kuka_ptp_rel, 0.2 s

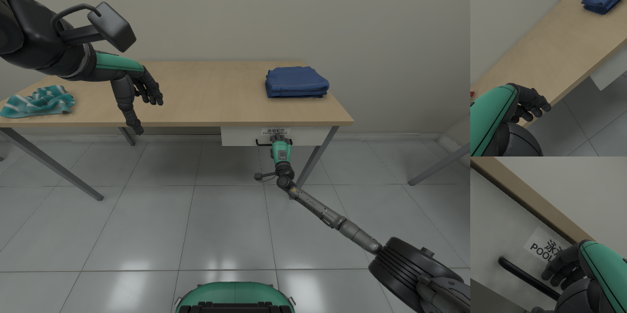R joints 41 26 -52 67 -86 -39 130, 707 -172 685, 84 0 -54, 54 -1 84, 35, tips 15 22 125, 21 72 126, 4 72 126, -12 72 122, -28 75 109. L joints 131 70 -94 132 76 -77 58, 482 187 1004, 9 -1 -100, -99 10 -9, 79, tips 15 1 125, 21 -94 126, 3 -94 125, -12 -95 122, -28 -95 107. Torso joints 159. Base. Head 0 35. Camera 190 0 1195, 66 0 -75, 0 -100 0

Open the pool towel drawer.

R: PTP_REL {A1 0.03, A2 -0.03, A3 0.02, A4 0.00, A5 0.05, A6 0.03, A7 -0.07}
R: GRIP(24.0)
R: SET_thumb({thumb_x 0.0, thumb_y 6.2, thumb_z -0.3})
R: SET_index({index_x 0.1, index_y -5.6, index_z -0.2})
R: SET_middle({middle_x 0.0, middle_y -4.5, middle_z 0.3})
R: SET_ring({ring_x 0.0, ring_y -5.1, ring_z 0.0})
R: SET_little({little_x -0.1, little_y -5.1, little_z 0.0})
L: GRIP(79.4)
